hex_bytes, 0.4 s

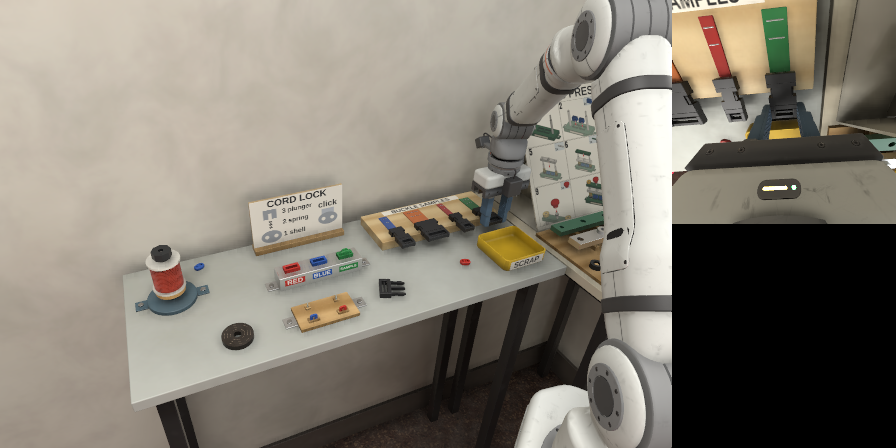R 343 576 885, 1 100 -1, 92 0 38, 35. Camera 610, 0 55 83, 100 1 0

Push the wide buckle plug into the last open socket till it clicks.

82D7FF7FF800800800947
